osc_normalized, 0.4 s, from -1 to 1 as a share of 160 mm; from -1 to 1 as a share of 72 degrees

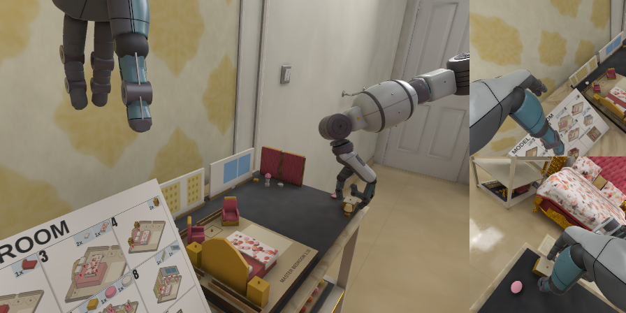R 522 -310 846, 13 3 -99, -95 -28 -13, 30, tips 21 23 153, 22 93 155, 9 54 93. L 464 452 1228, 0 0 -100, -100 0 0, 119, tips 22 14 152, 30 -130 154, 6 -130 154. Base. Camera 130 564 1287, 70 -63 -34, -65 -76 5

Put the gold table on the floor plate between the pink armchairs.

[0.000, -0.004, -0.004, 0.000, 0.001, -0.007, 0.53, 0.000, 0.021, -0.001, 0.002, -0.019, -0.001, 0.000, 0.000, 0.000, 0.000, 0.000, 0.000, 0.000, 0.000, 0.000, -1.00, 0.000, 0.000, 0.000, 0.000, 0.000, 0.000, 0.000, 0.000, 0.000, 0.000, 0.000, 0.000]
